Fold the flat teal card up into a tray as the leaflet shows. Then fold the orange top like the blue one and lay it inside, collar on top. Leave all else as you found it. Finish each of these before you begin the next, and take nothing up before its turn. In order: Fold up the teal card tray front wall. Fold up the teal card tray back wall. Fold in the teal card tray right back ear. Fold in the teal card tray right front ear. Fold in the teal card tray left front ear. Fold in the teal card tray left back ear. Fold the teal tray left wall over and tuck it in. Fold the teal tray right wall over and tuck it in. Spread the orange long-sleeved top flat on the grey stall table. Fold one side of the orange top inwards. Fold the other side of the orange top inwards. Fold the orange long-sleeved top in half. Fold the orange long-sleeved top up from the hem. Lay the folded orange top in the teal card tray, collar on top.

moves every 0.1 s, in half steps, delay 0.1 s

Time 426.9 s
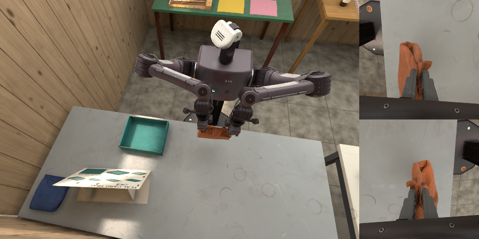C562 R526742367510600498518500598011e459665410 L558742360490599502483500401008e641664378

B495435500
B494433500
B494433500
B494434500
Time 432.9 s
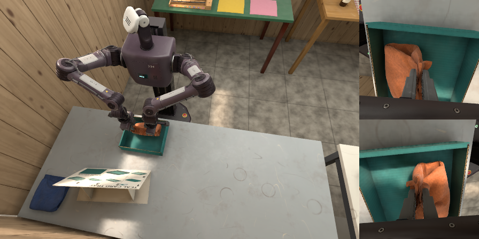C562 R421780386512599505517493598011e356682423 L453780378491599509482507402008e526681393

hold
hold
hold
L501498502
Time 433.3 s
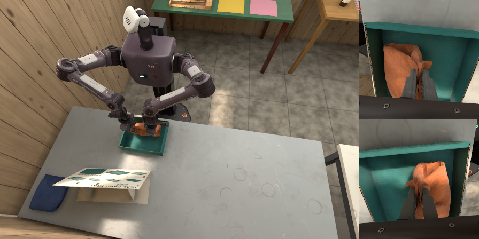C562 R421780386512599505517493598011e356682423 L453780378491599509482507402008e526681392

R500498500
R502498499 L502500499
hold
hold
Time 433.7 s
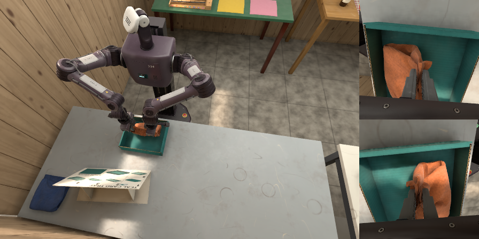C562 R421780385512599505517493598011e356682423 L453780378491599509482507402008e526681392

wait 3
R498508494503500500500 L498506494
R497516485 L498516487502500499500
R496522481503500500500e514508485 L497522482e481508491
R496524483e514508485 L497524482503500500500e481510491
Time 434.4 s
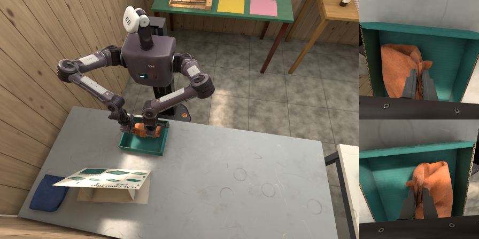C562 R421782383512599506517492598011e358683421 L453782376491599509482508402008e525682392

R497524485503498498500e510516486 L498524484503500500500
R497526485e513518484 L497526485502500499500
R497530485503500500500 L497530485502500499500
R498532487 L498532487503500500500
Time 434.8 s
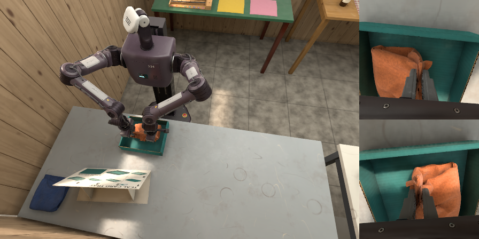C562 R420788379513599508516490598011e360686418 L452788372492599512482510402008e521685389

R497532490502500499500 L499532488
R497530490502500499500 L499530488502500499500
R498530494503500500500 L500530493502500499500
R498528497503500500500 L499530496502500499500
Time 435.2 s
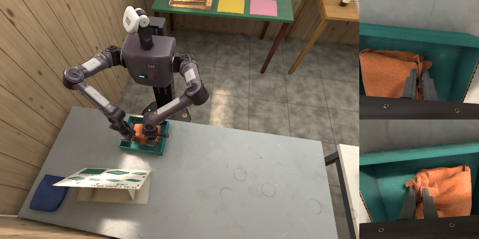C562 R420795376513599510517488598011e362691415 L452795369492599514482512402008e518689387

R500528500 L502528499502500499500
R500526503 L501524502
R501516504 L501514504
hold
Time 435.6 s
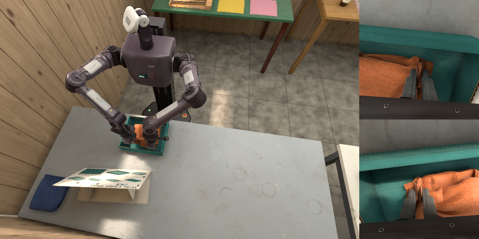C562 R420801375513599511517487598011e364694413 L452801368492599515482513403009e516693386

L501508504
hold
hold
R497504500504500499510 L501504502503500500510
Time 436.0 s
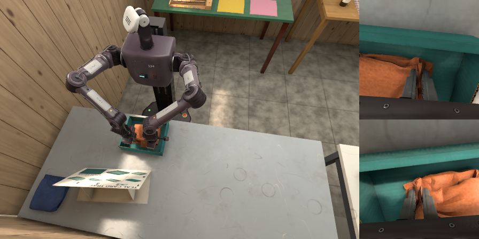C562 R420801375513599511517487598011e364695413 L452801368492599515482513403009e516693386

R498502497 L500504497504500499511
R499502496 L500506497
R498504497501498502507 L500504497502500499516
R499502498 L500504497
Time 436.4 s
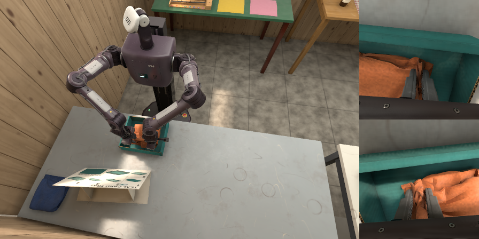C562 R419801374513598513517485597021e364695413 L451801367492598517482515403013e515694385

R499500498500500500504 L499500498500500500503
R499500498 L500498500
R499500498500500500505 L500500500500500500504
R500500497 L500500497
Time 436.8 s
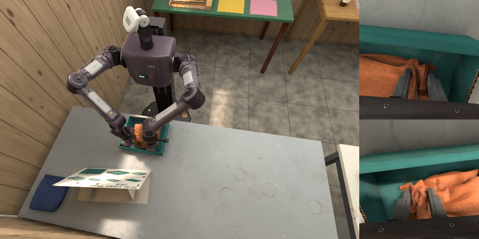C562 R419802373513598513516485597030e365695412 L451802366492598517482516403028e514694385

R499500496500500500505 L499500496499500498504
R499500496
R499502498498500501504 L499500498498500501504
R499500498 L500500497
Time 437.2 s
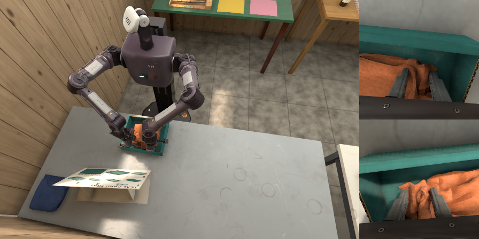C562 R419802372513598514516484597039e366695412 L451802365493598517482516403036e513694385

R500500497497500500505 L500500497498500501504
R499500496496500501500 L499500496
R499500498496500501500 L499500498497500500500
L500500500
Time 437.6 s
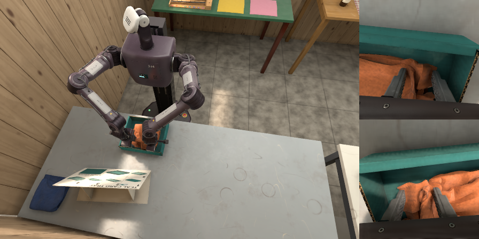C562 R419802371513598512516486598048e366695412 L451802364492598516482515403044e513694385

R500500500
hold
hold
hold
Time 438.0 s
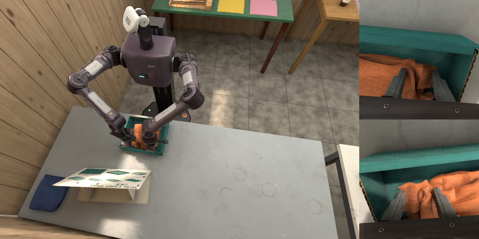C562 R419802370513599511516487598048e366695412 L451802364492598516482514403044e513694385

hold
R500494500494502502497 L500494500491498501497
R499486498487502502492e491486509 L499488498485498503492
R499482496484500502500e493482510 L500484497483500504500
R500484493485500503485 L499484496485500503486
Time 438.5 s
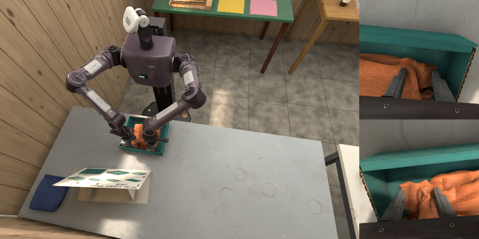C562 R418800370512599505517493598048e364694413 L451801363491599509483507402044e516693386

R499490491488500504500 L497488492488500501500
R497494490491500501488 L497494490491500501490
R496496488491502501500 L497496490491500501500
R498496487491502501493 L499496488491498501493
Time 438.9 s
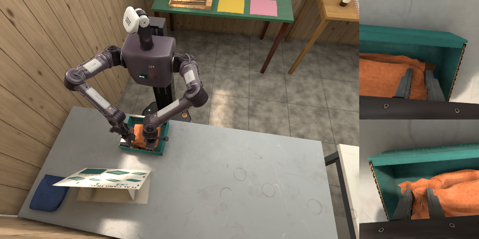C562 R418798367510599496517502598025e363691414 L450799361489599500483498402023e518691386

R498494487493500500500 L499494488491498501500
R498492487496500501500 L497492490494500502503
R500478493 L498478494
R500460500498500501504 L500460500500500500506
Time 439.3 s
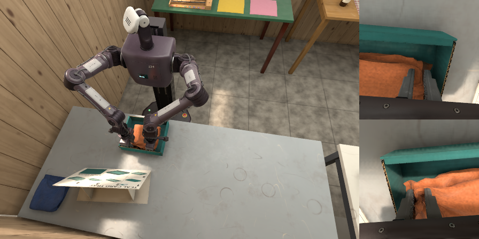C562 R418797364509599492518506598018e363691415 L450797358488599495483493402016e518691387

R499450506 L502450506
R501450509502500499509 L503450510502500499511
R503450510 L502450513
R502450513503498500512e499472513 L502448513503500500512
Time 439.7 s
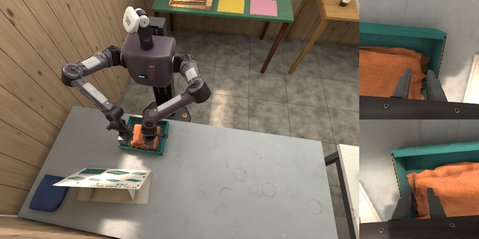C562 R418786365510599492518506598027e362686417 L450787359489599495483494402027e521686389

R498448518503498500500e499470516 L506448515
R498448521503500498513e491474519 L510448517503500500513
R493450525 L514448520503500500500
R486450525502500499512 L521450519503500500512
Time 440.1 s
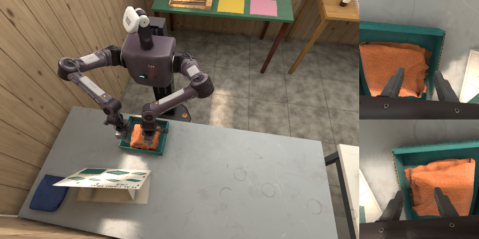C562 R417775369511599494517504598052e360680422 L452775362488599497483495402052e524681392

R481452528503500498500 L528452522e528478522
R478454531503500498511 L532454521503500500511e530478525
R474456533 L535458522504500502500
R473460534502500499510 L538460522504500502510
